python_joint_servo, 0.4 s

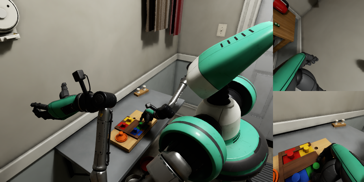R joints 100 38 -118 131 -155 84 -20, 456 -59 61, 37 40 -84, 75 -67 1, 20, tips 15 22 125, 15 71 125, 7 43 71, -10 41 65, -21 39 59. L joints 39 52 13 135 22 -98 140, 493 396 456, 99 -14 -4, -12 -93 35, 96, tips 15 12 123, 21 -106 124, 4 -106 125, -13 -107 122, -28 -104 102. Torso joints 229. Base. Camera -78 595 771, 57 -65 -50, -76 -65 -1
right.servo_j([1.752, 0.666, -2.065, 2.282, -2.699, 1.471, -0.345])
right.gripper.move(0.020)
right.move_thumb(0.015, 0.022, 0.125)
right.move_index(0.015, 0.071, 0.125)
right.move_middle(0.007, 0.043, 0.071)
right.move_ring(-0.010, 0.041, 0.065)
right.move_little(-0.021, 0.039, 0.059)
left.servo_j([0.674, 0.916, 0.223, 2.364, 0.384, -1.714, 2.438])
left.gripper.move(0.096)
left.move_thumb(0.015, 0.012, 0.123)
left.move_index(0.021, -0.106, 0.124)
left.move_middle(0.004, -0.106, 0.125)
left.move_ring(-0.013, -0.107, 0.122)
left.move_little(-0.028, -0.104, 0.102)
torso.move(0.229)
base.move(0.000, 0.000, 0.000)

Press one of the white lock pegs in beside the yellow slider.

right.servo_j([1.848, 0.808, -2.051, 2.251, -2.609, 1.384, -0.435])
right.gripper.move(0.022)
right.move_index(0.015, 0.073, 0.125)
right.move_middle(0.006, 0.044, 0.074)
right.move_ring(-0.010, 0.041, 0.066)
left.servo_j([0.672, 0.916, 0.223, 2.364, 0.382, -1.713, 2.438])
